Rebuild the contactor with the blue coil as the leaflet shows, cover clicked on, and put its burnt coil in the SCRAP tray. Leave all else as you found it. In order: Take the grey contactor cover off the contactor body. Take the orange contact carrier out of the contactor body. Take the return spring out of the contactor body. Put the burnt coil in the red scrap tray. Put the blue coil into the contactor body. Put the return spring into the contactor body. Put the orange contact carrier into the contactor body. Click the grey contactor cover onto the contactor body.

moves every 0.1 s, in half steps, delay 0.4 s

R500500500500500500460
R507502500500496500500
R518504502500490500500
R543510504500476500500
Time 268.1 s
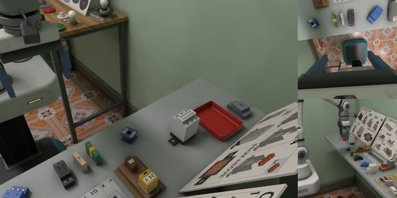C539 R442579353500600501421500439110e373480401

R567514508500462500500
R593520508500450500500
R610524510500440500500
R619528511500434500500
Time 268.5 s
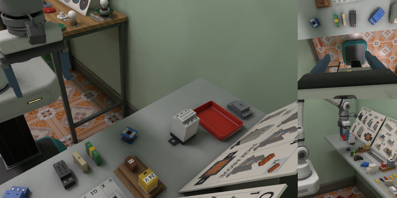C539 R445579353500600501424500435092e374480401

R621528512500432500500
R621526512499434497500
R621526512499434497500
R621526512499434497500
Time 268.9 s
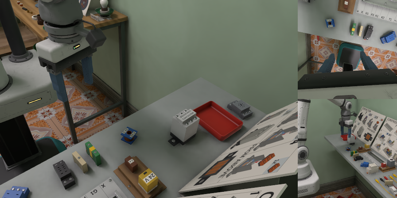C539 R464584355499600501452500412070e387482395

R621528512500432500500
R621528512501432498500
R619528511501432498500
R613524510499438497500
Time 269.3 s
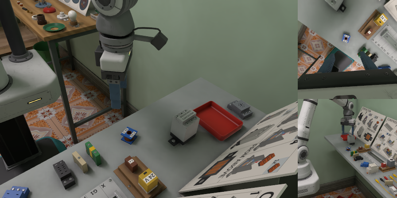C539 R488589357499600500497500400070e407490390

R602522509498444499500
R578516508498456499500
R552512505499470497500
R528504501499484497500
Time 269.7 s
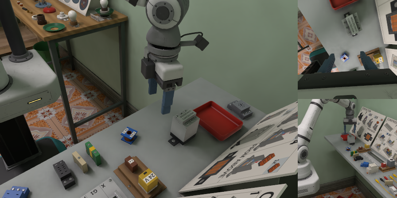C539 R512595360499600501542501409070e426502387

hold
R503500499
R500500500
hold
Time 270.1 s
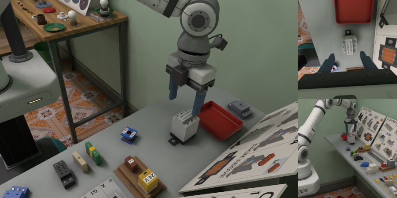C539 R526599361500600500565500424070e439513386

R500502500
R503510499
R507522500502502501500
R511542502
R511558502503502499500
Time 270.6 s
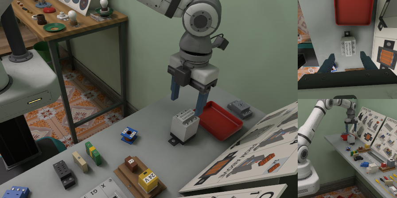C539 R527599361500600500566500425070e440514386

R506564502
R503558499
R500546500
R498530499500500500472
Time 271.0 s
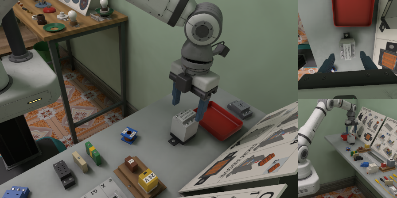C539 R528605361500600500566501424070e442517386

R500514500
R500506500
hold
hold
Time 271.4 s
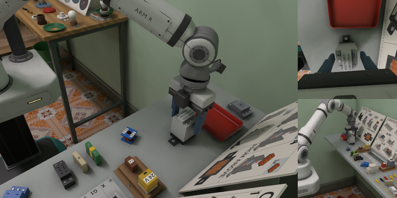C539 R529616361500600501565501424070e445522385

hold
hold
hold
R501498498
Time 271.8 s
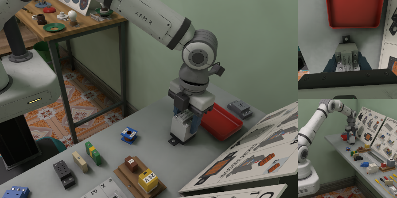C539 R529617361500600501565501424050e445522385

R501490498
R501478498
R499460497
R498446499
R500430500
R496420495
R485434483
R473462465
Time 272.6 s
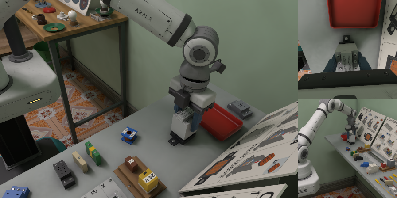C539 R529613361500600501565501424050e444521385

R457488445
R448500433
R447526432
R456554443
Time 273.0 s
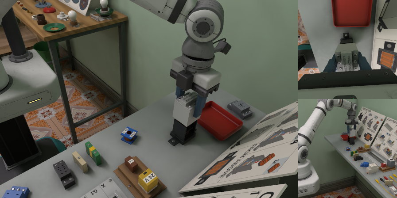C539 R528600360500600501565500424050e441516385

R472578462
R484584480
R494570491
R498552496
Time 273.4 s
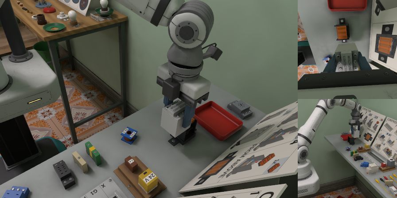C539 R518600348501600502565501424050e435512380

R498532499
R500520500
hold
hold
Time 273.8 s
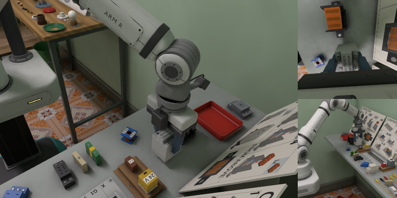C539 R514617342500600501565501424050e438516376

R499500502500500500514
hold
hold
R500500500
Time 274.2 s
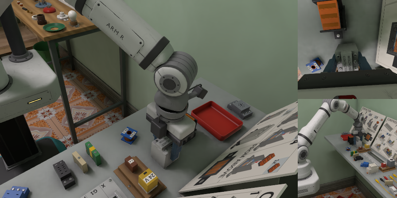C539 R514620342500600501565501424050e438517375

hold
R500494500
R500484500
R500468500
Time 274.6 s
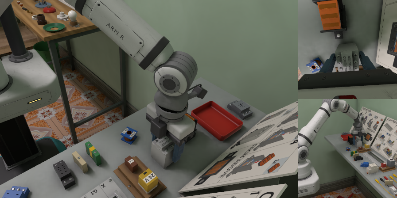C539 R514620342500600501565501424064e438517375

R500450500500500500481
R508442513
R522444531
R541464558
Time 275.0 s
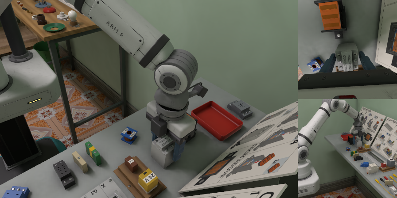C539 R514619342500600501565501424064e438517375

R558482576
R559504577
R549518563
R530530539
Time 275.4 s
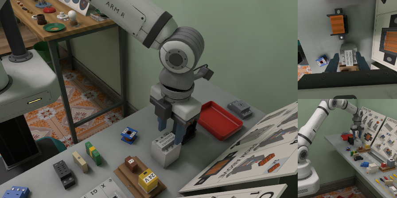C539 R518607348500600501565501424045e437514379

R512536518
R504532505
hold
hold
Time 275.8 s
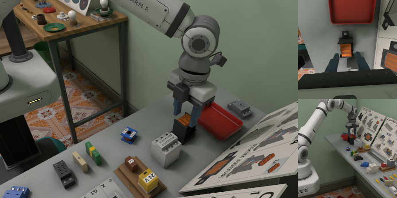C539 R528609360500600501565501424045e442518384

hold
hold
R498500499500500500478
hold
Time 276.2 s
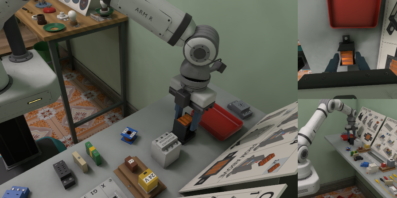C539 R529614361500600501565501424045e445521385

hold
hold
hold
hold
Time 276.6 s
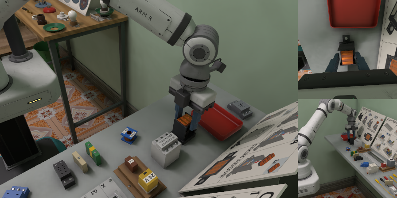C539 R528614361500600501565501424039e445521385

R500494500500500500492
R500474500
R497454505
R482454520
R465472539
R449498555
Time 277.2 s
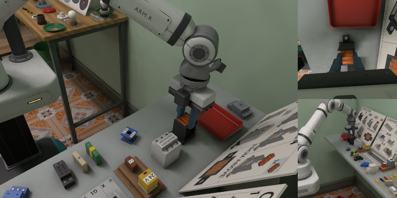C539 R528614361500600501565501424029e444521385

R444524564
R454560551
R471584534
R486584515
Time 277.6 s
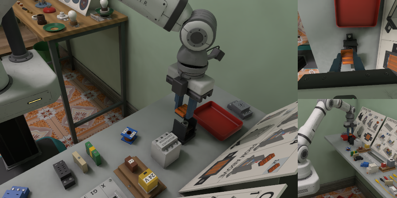C539 R525607365500600501565501424029e440515387

R496562507
R499536502
R500522500
R501510498
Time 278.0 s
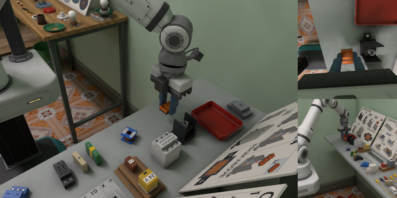C539 R516617375500600501565501424029e437510392

hold
hold
R500502500500500500514
hold
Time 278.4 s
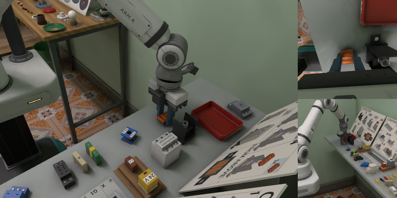C539 R516626376500600501565501424029e440514391

hold
hold
R498494499
R498476499
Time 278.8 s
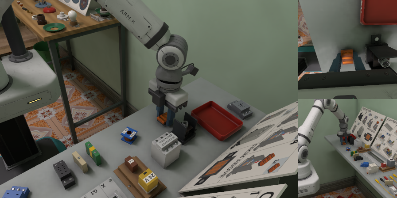C539 R516627376500600501565501424035e440514391

R501450498
R507420493
R517408482500500500490
R537424458
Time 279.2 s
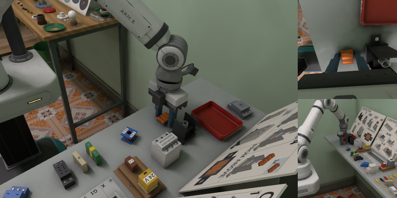C539 R516626375500600501565501424043e440514391

R554456440
R556496436
R546520449
R526540472
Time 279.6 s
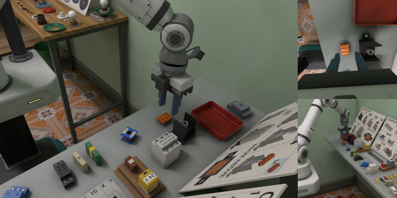C539 R518611373500600501565501424036e436510391

R509546489498500499500
R501540498
R499524502
R500512500
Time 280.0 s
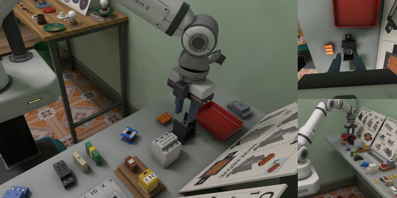C539 R528610362500600502565501424033e443518386

hold
hold
R500500500500500500479
hold
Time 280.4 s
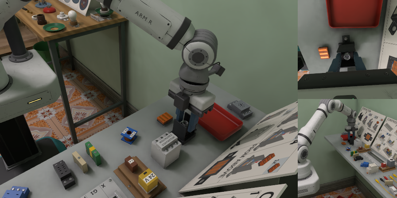C539 R528617361500600501565501424033e445522385

hold
hold
hold
R500500500500500500493
hold
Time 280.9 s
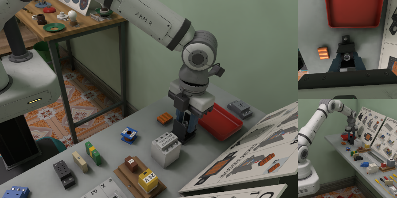C539 R529617361500600501565501424028e445522384

R500484500
R500460500500500500504
R484446502
R461450505
R431474507
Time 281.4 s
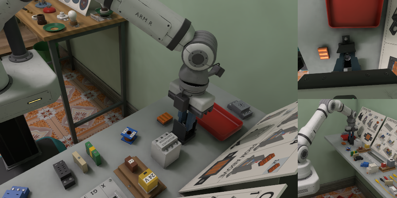C539 R528617361500600501565501424016e445522385

R410500510
R415538509
R441572507
R470586502
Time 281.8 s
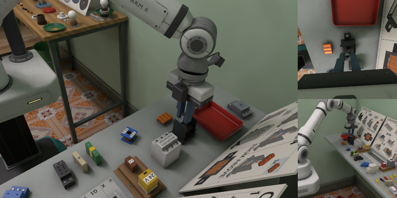C539 R525609361500600501565501424016e441516385

R488574500
R497548501
R500530500
R502516501
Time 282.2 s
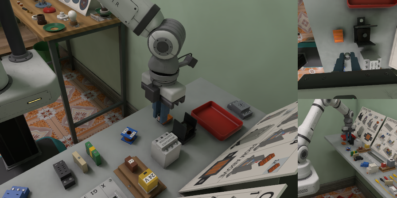C539 R510615363500600501565500424016e433508386

hold
hold
R500502500500500500514
hold
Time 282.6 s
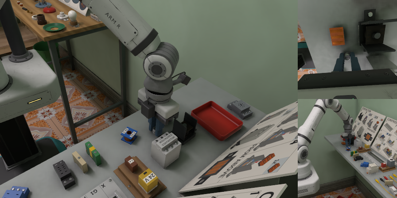C539 R508626363500600501565501424016e437511385

hold
hold
hold
hold
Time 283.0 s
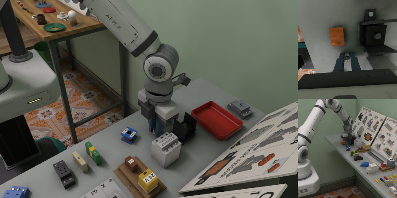C539 R508627363500600501565501424016e437512385

R500494500
R499476502
R502450501
R510420499
R527406496500500500520
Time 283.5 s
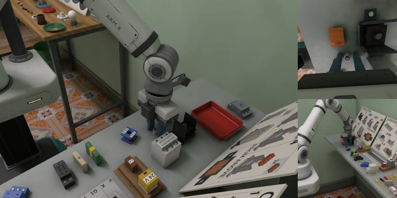C539 R508627363500600501565501424030e437512385

R559420493
R584454493
R589494492
R572524492
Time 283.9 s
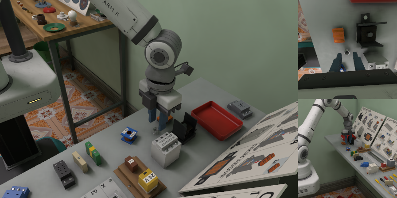C539 R510616363500600501565501424030e434508386

R541550496
R516566498
R502560501
R500542500
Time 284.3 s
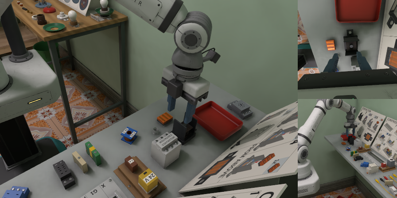C539 R525608361500600501565501424050e439514386

R500520500
R500508500
hold
hold
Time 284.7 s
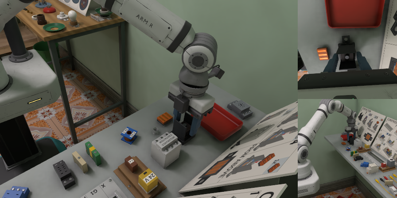C539 R529620361500600501565501424050e446523384

R500498500500500500478
hold
hold
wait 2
R500500500
